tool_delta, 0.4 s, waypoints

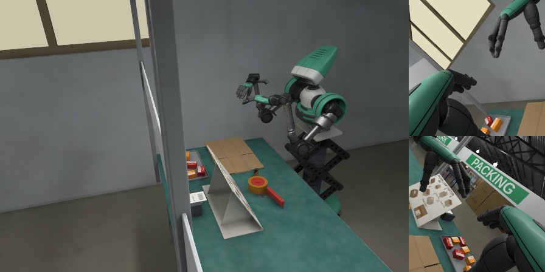R 236 669 1849, -33 82 -47, -36 -57 -74, 96, tips 15 -12 123, 21 106 124, 4 106 125, -13 107 122, -28 104 102. L 263 669 1673, -54 81 24, 64 58 -50, 96, tips 15 12 123, 21 -106 124, 4 -106 125, -12 -107 122, -28 -104 102. Base. Camera 1021, -2 45 89, 100 5 0

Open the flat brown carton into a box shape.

R500500500t500500500i500500500r500500500 L500500500 B503501491
